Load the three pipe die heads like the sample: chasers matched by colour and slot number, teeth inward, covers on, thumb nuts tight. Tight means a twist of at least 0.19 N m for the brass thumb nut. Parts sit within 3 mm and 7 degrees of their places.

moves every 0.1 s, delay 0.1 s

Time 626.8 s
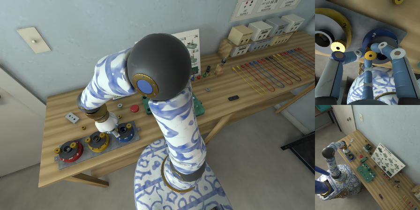C555 R446649312506600501598493519016t500488645i521504646m488509646e499532288 E478555

hold
Rt501522486i455492470m533479471
R501499503500502500500t501522486i455493469
R501499503500509500500t501522486m533479471
R501499504500514500500t502522487i455494469m533479471
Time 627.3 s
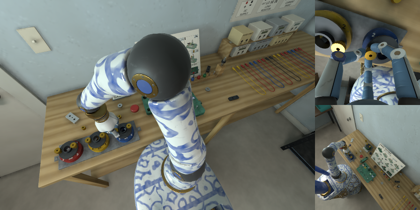C555 R446649312506600501599493515016t500488645i521504646m488509646e498533288 E478555

R503499502499511500500t502519488i456492469m536487471
R507499497t500520486i468482474m526496481
hold
Ri472485476
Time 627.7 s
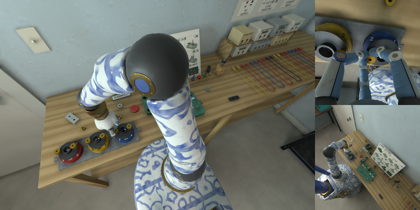C555 R445649313506600500600494501003t500494642i510506644m493493640e498533288 E478555

R507499494t500519487i477491481m526494480
R507497494t500510493i485496489m518499488
R507495494t500491501i504507502m498510501
Rt500478504i518516507m482520506
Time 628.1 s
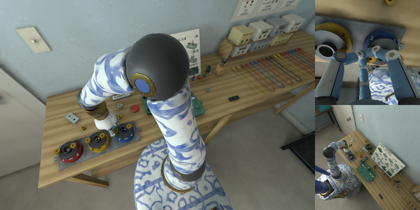C555 R445649313506600500600494500002t500493642i508496640m493492640e499533288 E478555

R506498496500500499500t500478504i519517507m480522507
Rt500484503i518520507m481520507
Ri513515504m490513503
Ri503507500m497505500
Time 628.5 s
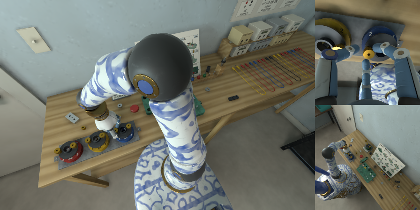C555 R446648313506600500600494500039t500471647i525510646m476511646e499532287 E478555

Ri498502500
R500499500i496499499m501500500
hold
hold
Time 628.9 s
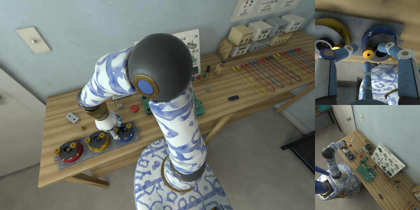C555 R446648313507600500600493500047t500469647i528517647m473516646e499532287 E478555

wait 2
R501500499500499500500t500505500i496497500m505497500
R501500498
R501500498500497500500i496497500
R501499499500495499500t500507498i491495497m509495497
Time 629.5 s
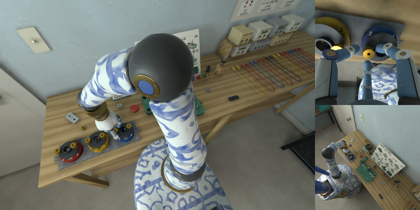C555 R446648312507600500600493502038t500473647i524514647m477513647e499532287 E478555

R501499500500489499500t500501500i499499500m501500500
R500500500500482500500t500499500
R500500500500476500500i503502501m496502501e504499503
R501500500500472500500
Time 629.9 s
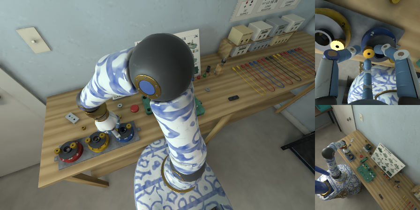C555 R447648312507600501597493522033t500475646i521512646m479512646e499532287 E478555

R501502501500470500500m499500500
R501504500500472500500
R500503500500483500500
R500501500500494500500
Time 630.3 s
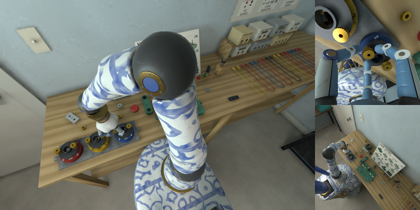C555 R447649312506600504583493556036t500474646i523513646m478513647e500532288 E478555

R500500500500499500500
hold
Rt500502500i498499500m502499500
Rt500504500i496498500m504498500
Rt500504500
Rt500504500i496498500m504498500
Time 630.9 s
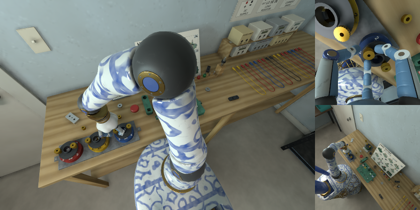C555 R447649312506600504579493561034t500475646i522513646m478512647e500532288 E478555

Rt500504500i496497500m504497500
Rt500504500i496497500m504497500
Rt500504500i501500500m504497500
Rt500504500i501500499m505498500
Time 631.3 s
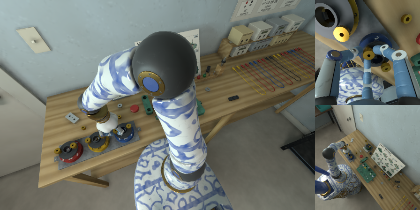C555 R447649312506600504579493561023t500481646i518511647m484509647e500532288 E478555

Rt500504500m501500499
Rt500509496i484491493m513493493
Rt500516491i474485486m522487485
Rt500520488i471483482m527484481
hold
